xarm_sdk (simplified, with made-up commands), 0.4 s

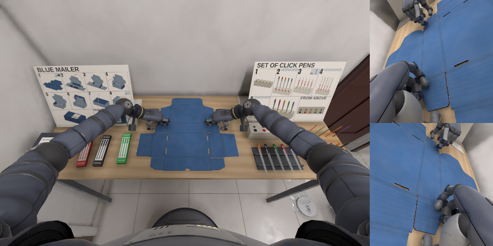R 573 -161 -1, 3 10 -99, 26 96 10, 29, tips 16 16 107, 16 77 107, 6 43 74, -10 40 66, -22 39 59. L 575 134 -1, 3 -10 -99, -25 96 -10, 30, tips 16 -16 107, 16 -78 108, 6 -44 74, -10 -40 66, -21 -39 60. Base. Head 0 54. Camera 121 0 670, 58 0 -81, 0 -100 0
right.set_servo_cartesian([573.4, -161.3, -0.8, 174.1, 0.2, 164.8])
right.set_gripper_position(259)
right.move_thumb(16.2, 16.2, 106.8)
right.move_index(16.3, 77.5, 107.5)
right.move_middle(5.9, 43.4, 74.2)
right.move_ring(-9.9, 40.1, 65.9)
right.move_little(-21.6, 38.8, 59.3)
left.set_servo_cartesian([575.4, 134.2, -0.8, -174.1, 0.1, -165.4])
left.set_gripper_position(262)
left.move_thumb(15.9, -16.0, 106.9)
left.move_index(16.0, -77.5, 107.7)
left.move_middle(6.1, -43.6, 74.4)
left.move_ring(-10.1, -39.9, 66.4)
left.move_little(-21.4, -38.8, 60.0)
base.move(0.0, 0.0, 0.0)
head.move(-0.1, 54.3)

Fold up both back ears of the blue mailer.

right.set_servo_cartesian([575.6, -150.5, -1.9, 174.0, 0.2, 164.8])
right.set_gripper_position(260)
right.move_thumb(16.5, 16.0, 106.7)
right.move_index(16.3, 77.6, 107.5)
right.move_middle(6.0, 43.5, 74.1)
right.move_ring(-10.0, 40.2, 65.7)
right.move_little(-21.2, 38.9, 59.1)
left.set_servo_cartesian([577.2, 122.8, -2.4, -174.0, -0.1, -165.5])
left.set_gripper_position(264)
left.move_thumb(16.5, -16.0, 106.8)
left.move_index(16.2, -76.8, 108.4)
left.move_middle(6.1, -43.5, 73.6)
left.move_ring(-10.1, -39.9, 66.5)
left.move_little(-21.2, -38.8, 60.1)
